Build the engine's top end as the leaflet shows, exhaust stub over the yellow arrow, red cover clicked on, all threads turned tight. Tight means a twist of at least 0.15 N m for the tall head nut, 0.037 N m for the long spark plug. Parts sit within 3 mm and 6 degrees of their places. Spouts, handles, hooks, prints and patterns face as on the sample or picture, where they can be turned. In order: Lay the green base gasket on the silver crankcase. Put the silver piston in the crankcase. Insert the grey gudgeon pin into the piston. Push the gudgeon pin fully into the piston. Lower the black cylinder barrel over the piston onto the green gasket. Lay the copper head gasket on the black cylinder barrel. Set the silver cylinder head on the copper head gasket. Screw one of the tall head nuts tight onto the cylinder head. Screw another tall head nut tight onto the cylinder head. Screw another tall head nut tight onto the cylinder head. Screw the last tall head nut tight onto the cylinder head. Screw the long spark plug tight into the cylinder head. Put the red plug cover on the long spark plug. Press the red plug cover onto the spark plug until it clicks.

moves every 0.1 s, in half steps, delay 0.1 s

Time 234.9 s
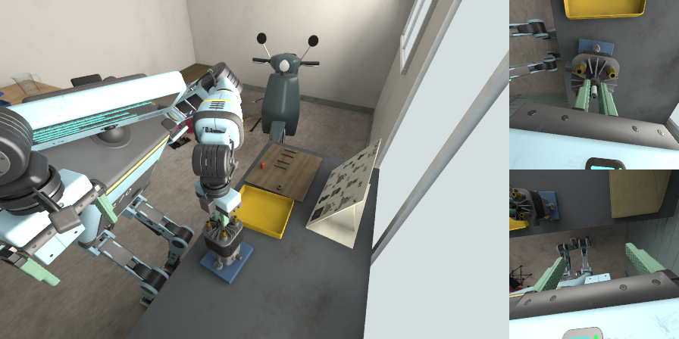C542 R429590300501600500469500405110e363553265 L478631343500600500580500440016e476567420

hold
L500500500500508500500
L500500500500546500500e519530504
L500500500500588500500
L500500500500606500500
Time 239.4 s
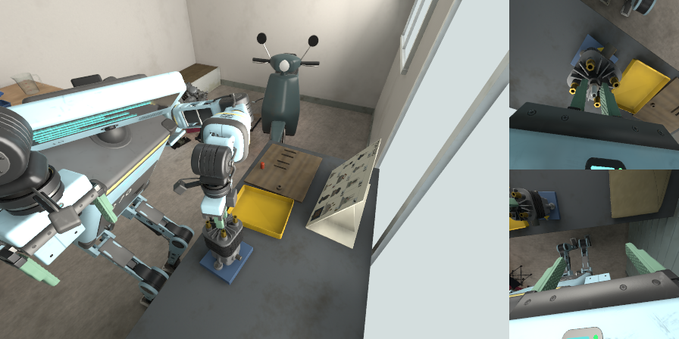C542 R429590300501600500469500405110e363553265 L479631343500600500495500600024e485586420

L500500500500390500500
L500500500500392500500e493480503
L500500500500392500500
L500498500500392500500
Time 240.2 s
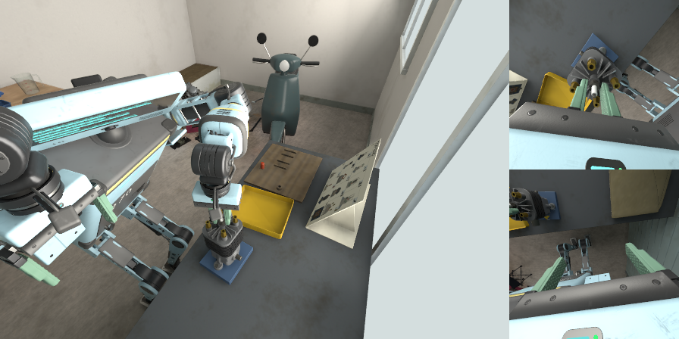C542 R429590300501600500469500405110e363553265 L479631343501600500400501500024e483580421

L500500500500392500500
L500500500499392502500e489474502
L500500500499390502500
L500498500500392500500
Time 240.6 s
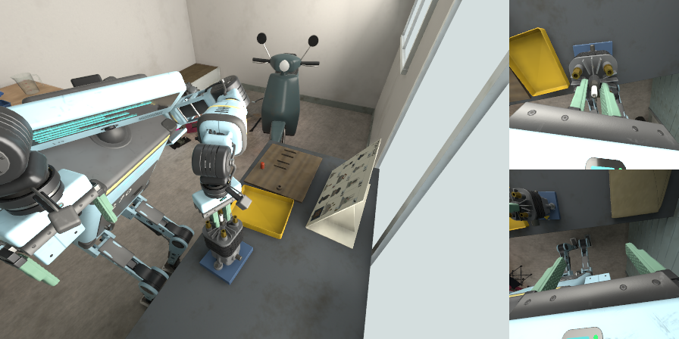C542 R429590300501600500469500405110e363553265 L479631344500600500438500422024e481574421

L500500500500392500500e485474497
L500500500500392500500
L500500500500392500500e481470499
L500500500500392500500
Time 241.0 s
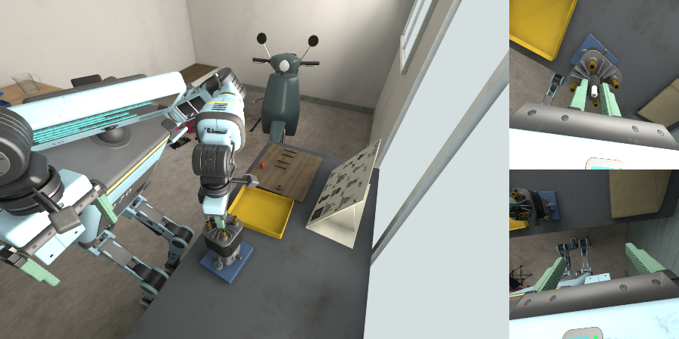C542 R429590300501600500469500405110e363553265 L479631343500600500503500400024e478570421

L500500500500390500500
L500500500500396500500e479472495
L500500500500432500500
L500498500500474500500
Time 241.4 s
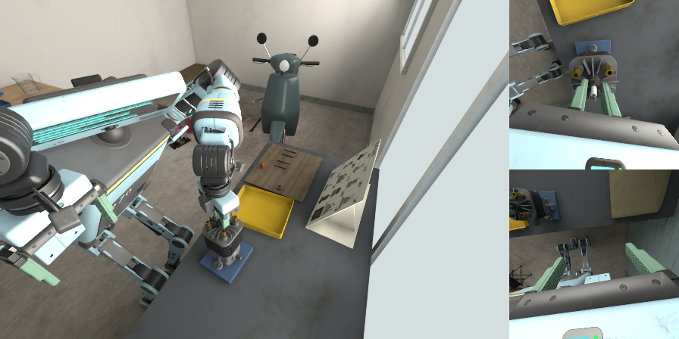C542 R429590300501600500469500405110e363553265 L479631344500600500574500432024e473564420

L500500500500496500500
L500500500500500500489
hold
hold
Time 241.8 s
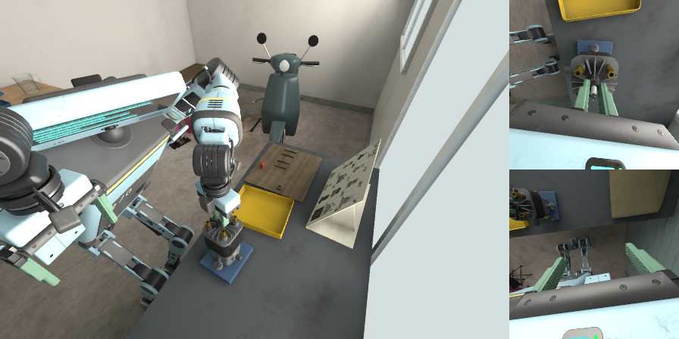C542 R429590300501600500469500405110e363553265 L479631344500600500575500434016e473564420

hold
L500500500500506500500
L498500499500542500500e528538505
L500500500500582500500e543562508
L500500500499602502500
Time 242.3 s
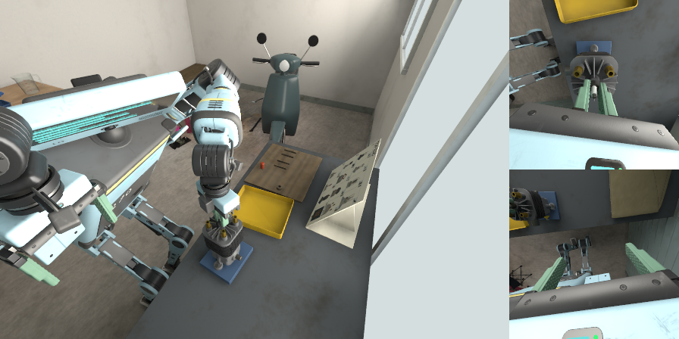C542 R429590300501600500469500405110e363553265 L479631344501600500566500425016e475566420

L500500500499608502500
L500500500500610500500e514526500
L500500500500610500500
L500500500500608500500e510522500
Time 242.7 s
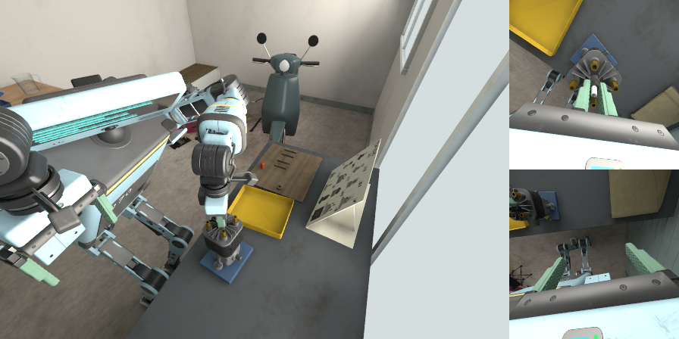C542 R429590300501600500469500405110e363553265 L479631343501600500494500400016e481576421

L500500500500604500500
L499500502502580501500
L499500502500554500500
L499500502500540500500e502502501
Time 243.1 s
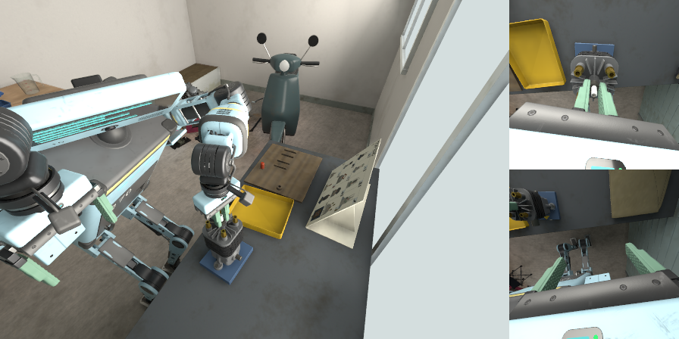C542 R429590300501600500469500405110e363553265 L479631343500600500429500429016e483580421

L499500502502536501500
L499500502502536501500
L499500502500538500500
L499500502500562500500e503508499
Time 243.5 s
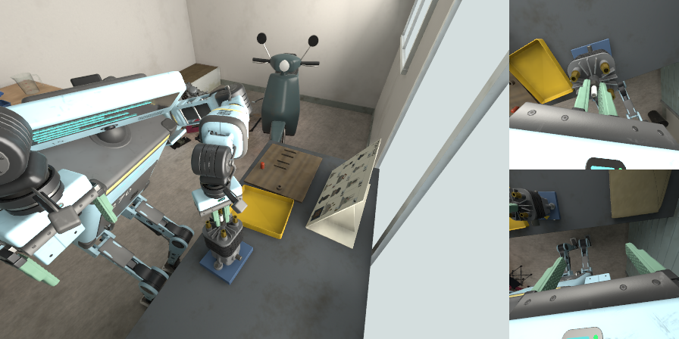C542 R429590300501600500469500405110e363553265 L479631343500600499412500452016e484582421

L501500503502590501500e500502500
L501500503502606501500
L501500503500608500500e505514496
L501500503500608500500
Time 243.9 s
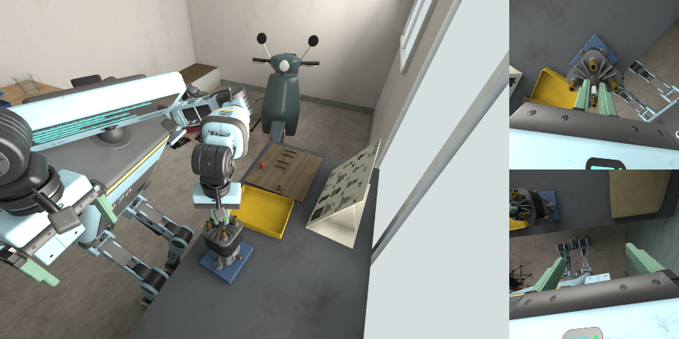C542 R429590300501600500469500405110e363553265 L478631343500600499401500510016e484583420

L502500501501608498500
L502500501501610498500e503516495
L502500501500608500500
L502500501500608500500e502510497
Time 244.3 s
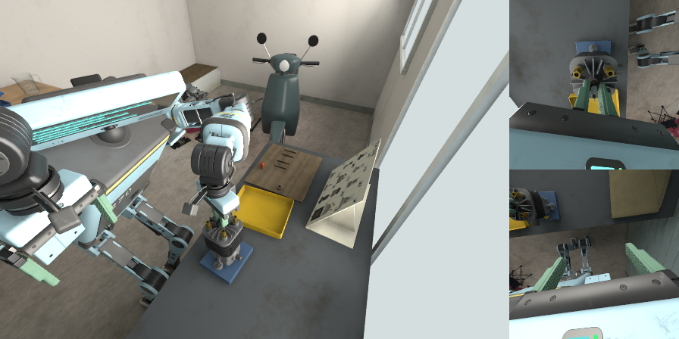C542 R429590300501600500469500405110e363553265 L478631343500600500439500579016e485587420

L502500501500610500500
L502500501500608500500
L502500501500604500500e503512499
L502500501500582500500
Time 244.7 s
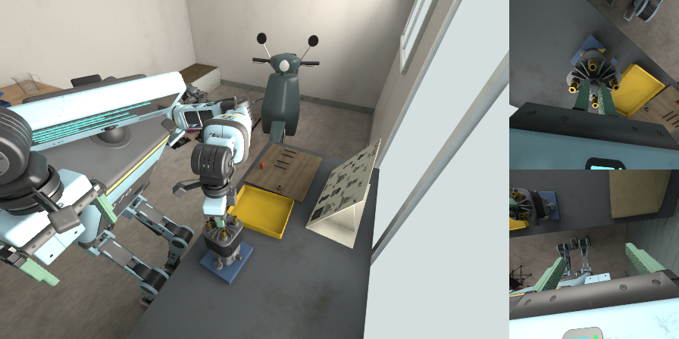C542 R429590300501600500469500405110e363553265 L478631343500600500514500599016e486591419

L502500501500554500500
L503500499500540500500
L503500499500536500500
L503500499500534500500
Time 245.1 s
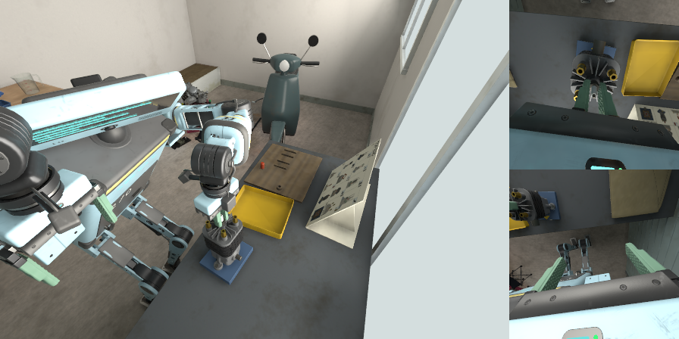C542 R429590300501600500469500405110e363553265 L478631343500600500558500581016e486592419

L503500499500538500500
L503500499500562500500e501502503
L503500499500586500500
L503500499500564500500
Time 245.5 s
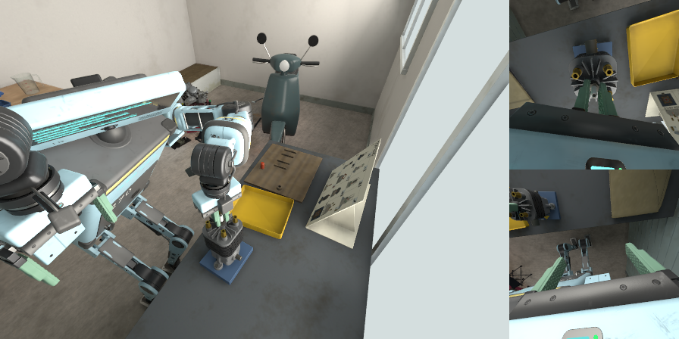C542 R429590300501600500469500405110e363553265 L478631344500600500582500557016e487593418

L501500498498526499500
hold
L501500498500500500500
hold
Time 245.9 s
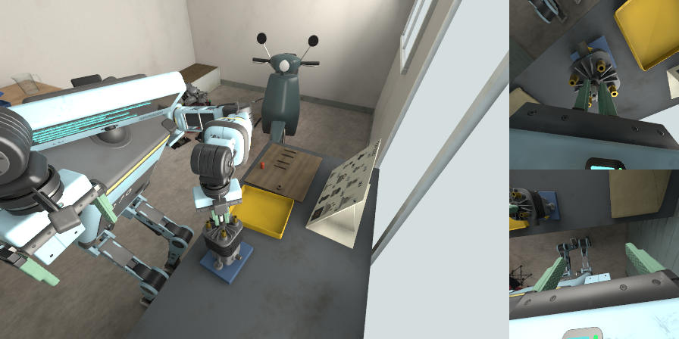C542 R429590300501600500469500405110e363553265 L478631344500600500595500531016e487595418

L501500498500498500510
L501500498500498500508
hold
L500500500
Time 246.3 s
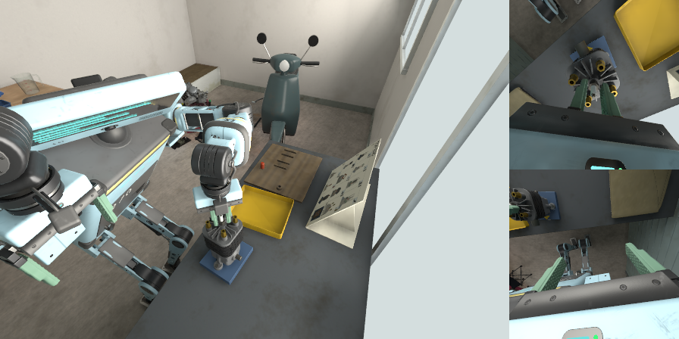C542 R429590300501600500469500405110e363553265 L479631343500600500595500531024e487595418

L500500500500496500500
L500500500500460500500
L500500500500418500500e498486506
L500500500498396499500
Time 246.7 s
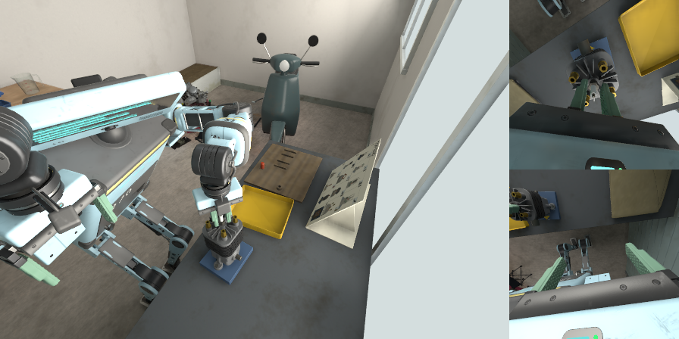C542 R429590300501600500469500405110e363553265 L479631343500600500587500550024e487594418

L499500502500392500500
L500500500500390500500e497486501
L500500500500390500500
L500500500500392500500
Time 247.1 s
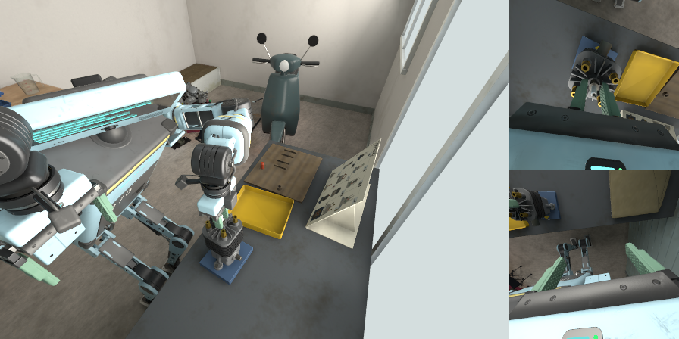C542 R429590300501600500469500405110e363553265 L479631343501600500524500597024e486591419

L500502500500392500500e496484502
L500500500500392500500
L500498500500392500500
L500500500500392500500e494480501
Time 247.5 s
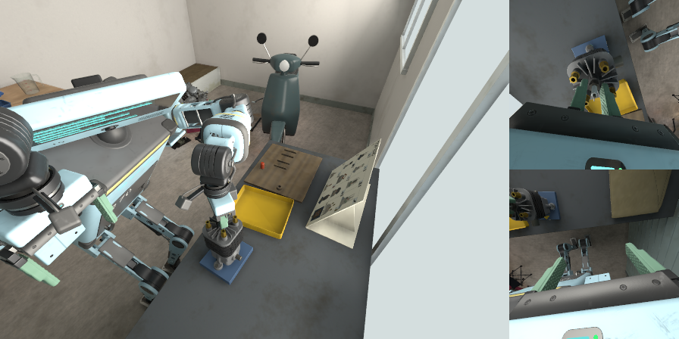C542 R429590300501600500469500405110e363553265 L479631343500600500447500585024e486588420

L500500500500392500500
L500500500500390500500
L500500500500390500500e494482501
L500500500500392500500
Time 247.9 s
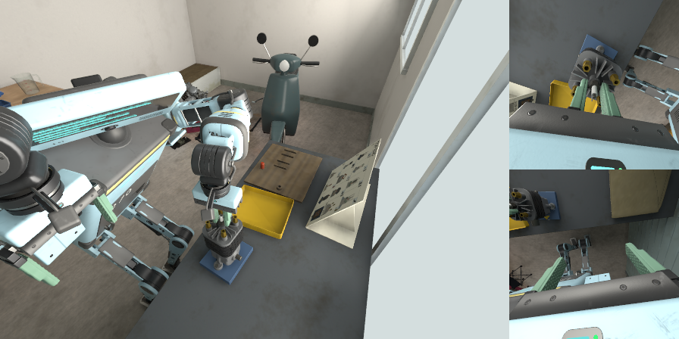C542 R429590300501600500469500405110e363553265 L479631343500600500402501520024e485585420

L500500500500392500500e492478504
L500500500500392500500
L500498500500392500500e492478502
L498500499500392500500
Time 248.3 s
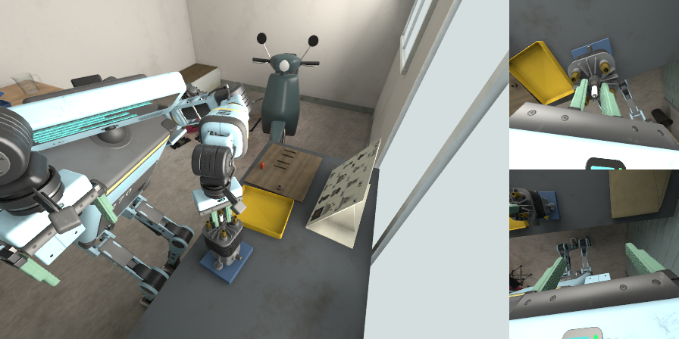C542 R429590300501600500469500405110e363553265 L479631343500600500417500444024e483580420

L500500500500392500500e489476502
L500500500500390500500
L500498500500390500500e486472503
L500500500500392500500
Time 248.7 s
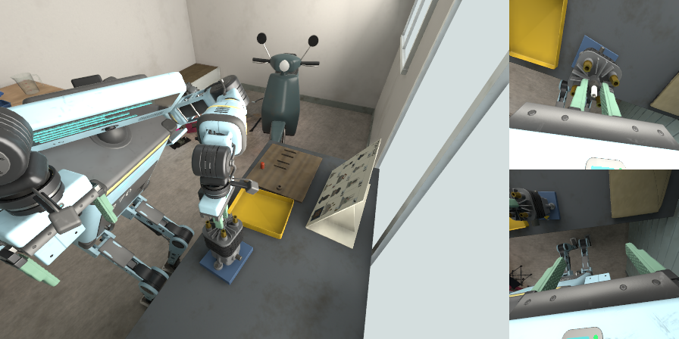C542 R429590300501600500469500405110e363553265 L479631343500600500483500401024e481575421

L500500500498392499500
L500502500498392499500e483470500
L500500500500398500500
L500498500500432500500
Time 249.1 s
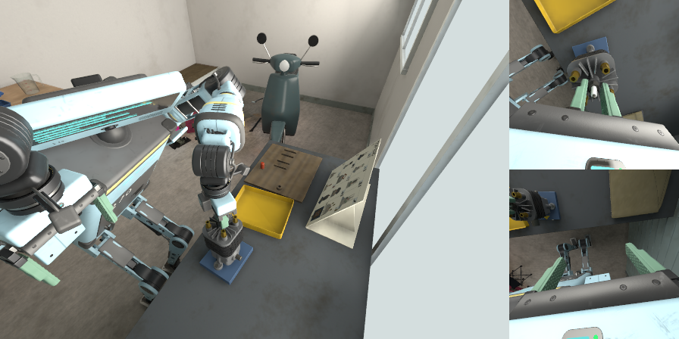C542 R429590300501600500469500405110e363553265 L479631344501600500559499419024e478570421

L500500500500472500500
hold
L500500500500500500489
hold
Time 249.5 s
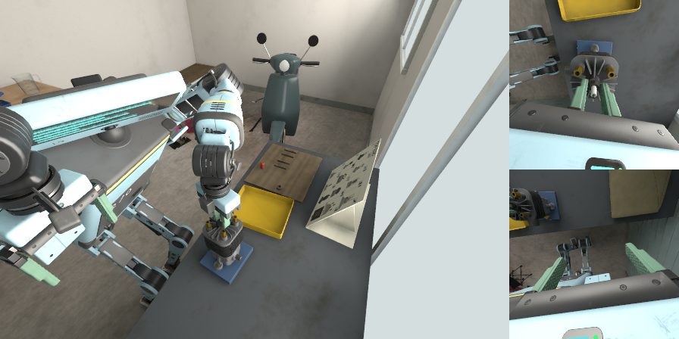C542 R429590300501600500469500405110e363553265 L479631343500600500575500434024e476567420

hold
hold
L500500500500506500500
L500500500500542500500e518528502
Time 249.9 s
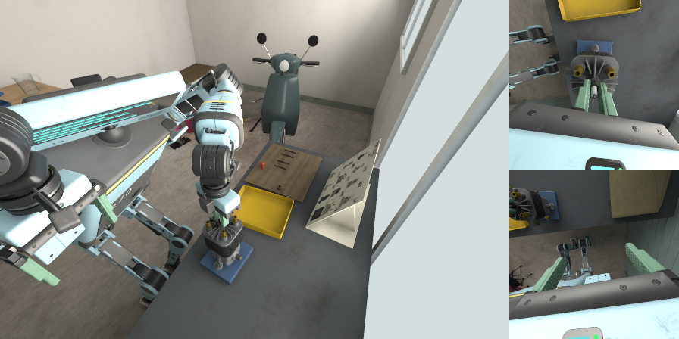C542 R429590300501600500469500405110e363553265 L479631344500600500575500433016e476568420

L500500500500582500500
L500500500499604502500
L500500500500610500500
L500500500500608500500e511522498
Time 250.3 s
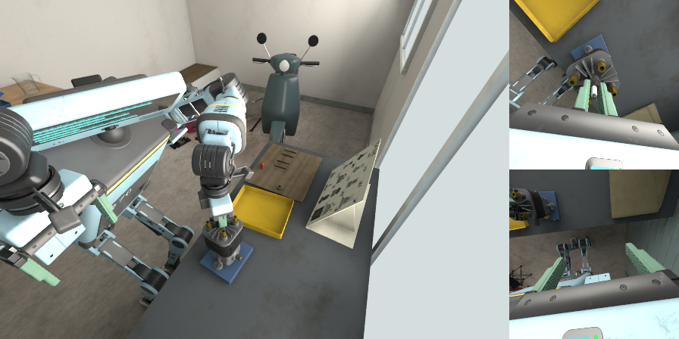C542 R429590300501600500469500405110e363553265 L479631343501600500514500401016e481576421

L500500500500608500500
L500500500500608500500
L500500500502608501500e508522498
L500500500500608500500
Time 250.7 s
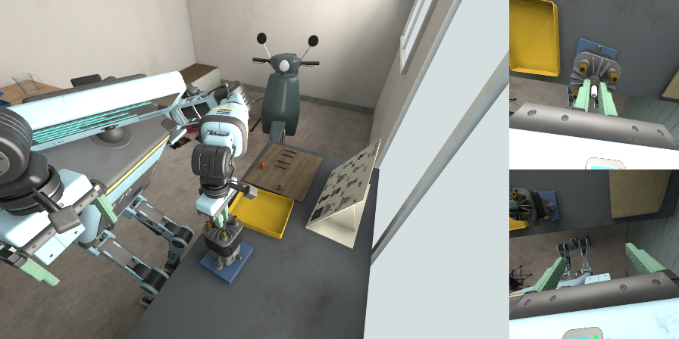C542 R429590300501600500469500405110e363553265 L479631343500600500446500416016e483579421

L500500500500608500500e507518497
L500500500502608501500e503510499
L500500500500608500500e501504498
L502500501500610500500
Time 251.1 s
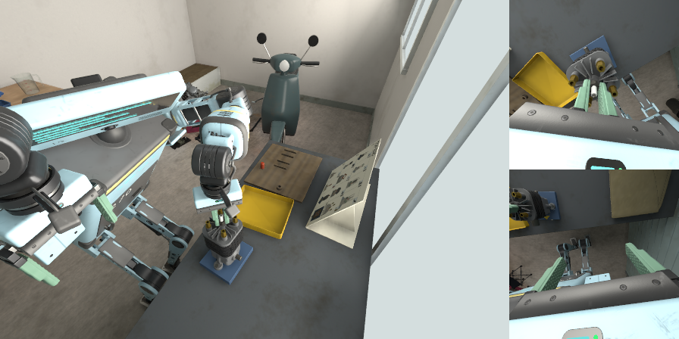C542 R429590300501600500469500405110e363553265 L478631343500600500401500489016e484583420

L502500501500610500500
L502500501500608500500e506518499
L502500501500608500500
L502500501500608500500
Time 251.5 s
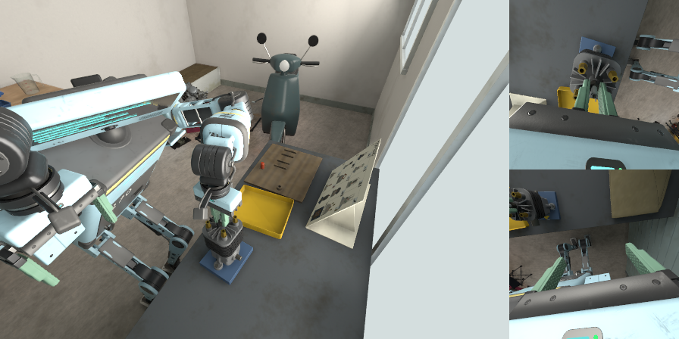C542 R429590300501600500469500405110e363553265 L478631343500600500418500557016e485586420

L502500501500608500500e503510499
L502500501500610500500
L502500501500610500500
L502500501500608500500
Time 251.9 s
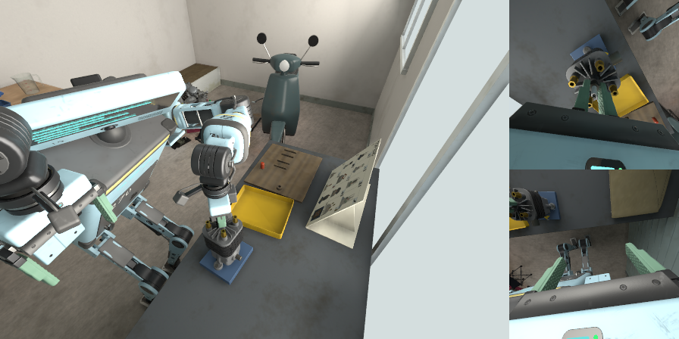C542 R429590300501600500469500405110e363553265 L478631343500600500494500600016e486591419

L502500501500608500500e502512497
L502500501500608500500
L502500501500608500500e502508501
L503500499500608500500
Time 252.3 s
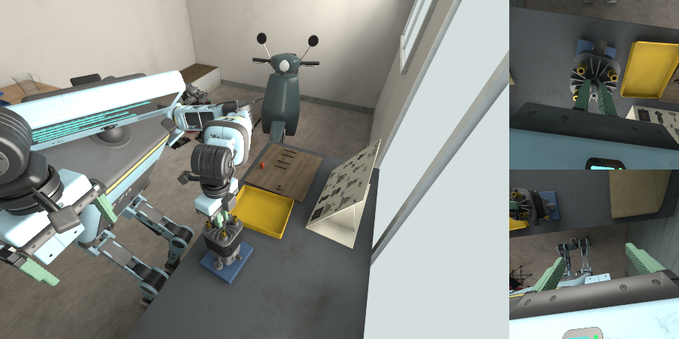C542 R429590300501600500469500405110e363553265 L478631343500600500560500580016e487593419

L503500499500604500500
L503500499500568500500
L501500498500526500500
hold
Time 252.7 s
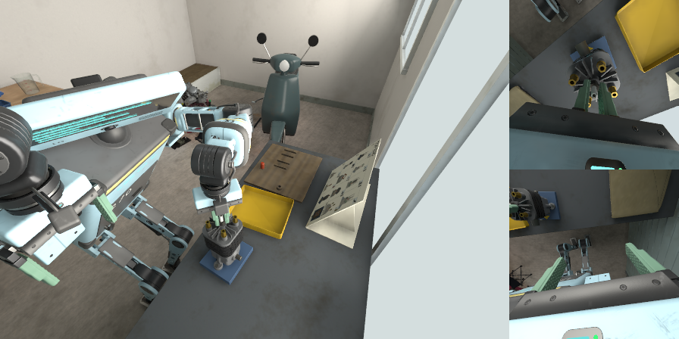C542 R429590300501600500469500405110e363553265 L478631343500600500595500532016e487595418

hold
L500500500500500500508
hold
hold
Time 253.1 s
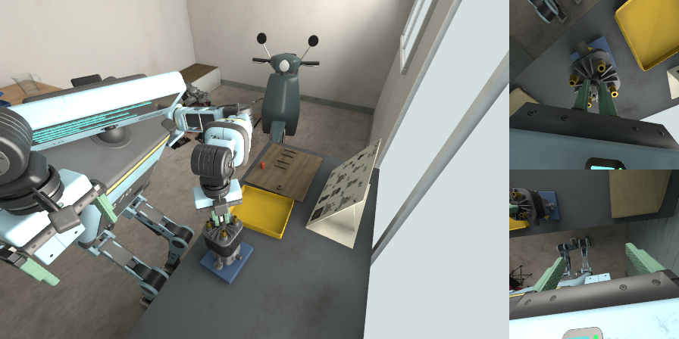C542 R429590300501600500469500405110e363553265 L479631343500600500595500531024e487596418

L500500500
L500500500500478500500e499492504
L500500500500438500500
L500500500500406500500e498484503
